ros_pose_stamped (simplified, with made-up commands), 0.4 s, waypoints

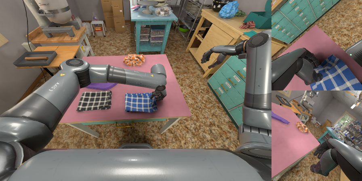R 561 -422 356, 11 5 -99, 90 42 12, 30, tips 17 23 124, 26 70 125, 6 70 125, -15 70 121. L 444 -129 156, -3 41 -91, -4 91 41, 26, tips 16 -26 124, 25 -68 125, 6 -68 125, -14 -68 121. Base. Head 0 54. Camera 123 0 696, 58 0 -81, 0 -100 0
right_pose: {position: {x: 0.5615, y: -0.4221, z: 0.3562}, orientation: {x: 0.537, y: 0.841, z: 0.048, w: 0.032}}
right_gripper: {position: 0.0301}
right_thumb: {thumb_x: 0.0167, thumb_y: 0.0233, thumb_z: 0.1238}
right_index: {index_x: 0.0256, index_y: 0.0701, index_z: 0.1248}
right_middle: {middle_x: 0.0056, middle_y: 0.0697, middle_z: 0.1248}
right_ring: {ring_x: -0.0146, ring_y: 0.0701, ring_z: 0.1210}
left_pose: {position: {x: 0.4438, y: -0.1291, z: 0.1563}, orientation: {x: 0.024, y: -0.977, z: -0.212, w: 0.009}}
left_gripper: {position: 0.0259}
left_thumb: {thumb_x: 0.0164, thumb_y: -0.0256, thumb_z: 0.1238}
left_index: {index_x: 0.0254, index_y: -0.0680, index_z: 0.1247}
left_middle: {middle_x: 0.0056, middle_y: -0.0680, middle_z: 0.1246}
left_ring: {ring_x: -0.0145, ring_y: -0.0682, ring_z: 0.1210}
base: {forward: 0.0000, left: 0.0000, turn_left: 0.000}
head: {pan: -0.001, tilt: 0.949}

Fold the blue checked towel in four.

right_pose: {position: {x: 0.5614, y: -0.4222, z: 0.3562}, orientation: {x: 0.537, y: 0.841, z: 0.048, w: 0.032}}
right_thumb: {thumb_x: 0.0168, thumb_y: 0.0232, thumb_z: 0.1238}
right_index: {index_x: 0.0254, index_y: 0.0702, index_z: 0.1248}
right_middle: {middle_x: 0.0056, middle_y: 0.0693, middle_z: 0.1247}
right_ring: {ring_x: -0.0145, ring_y: 0.0696, ring_z: 0.1210}
left_pose: {position: {x: 0.4528, y: -0.1350, z: 0.2152}, orientation: {x: 0.063, y: -0.987, z: -0.150, w: 0.011}}
left_gripper: {position: 0.0300}
left_thumb: {thumb_x: 0.0164, thumb_y: -0.0237, thumb_z: 0.1238}
left_index: {index_x: 0.0253, index_y: -0.0690, index_z: 0.1247}
left_middle: {middle_x: 0.0056, middle_y: -0.0690, middle_z: 0.1246}
left_ring: {ring_x: -0.0144, ring_y: -0.0692, ring_z: 0.1210}
head: {pan: -0.001, tilt: 0.947}
